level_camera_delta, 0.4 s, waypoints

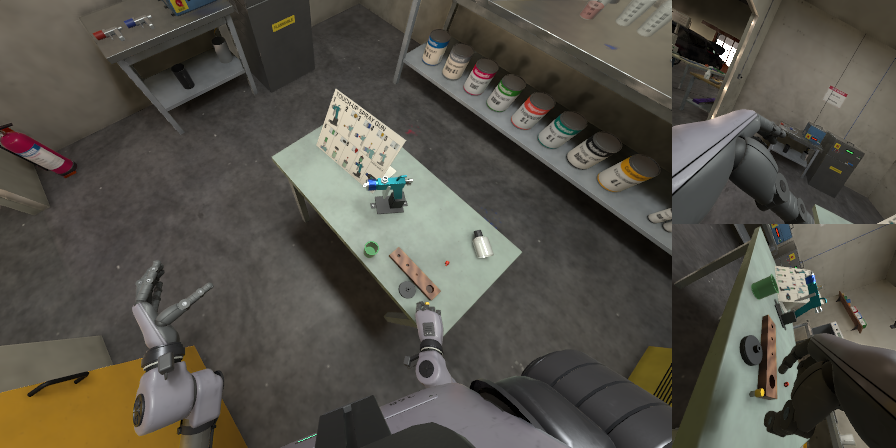R 331 874 -10, 51 81 29, -22 -20 95, 34, tips 15 13 124, 24 81 125, 5 43 74, -11 40 66, -27 38 59. L -341 506 69, 25 36 90, 91 22 -34, 96, tips 15 12 123, 26 -105 124, 5 -106 125, -16 -106 122, -40 -102 103. Base. Head -18 69. Camera 958, 0 93 36, 100 0 0

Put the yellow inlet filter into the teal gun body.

R503512515499499500489t500508500i499491500m500500500r500500500l500500500 L500500500 B500500500 E500500
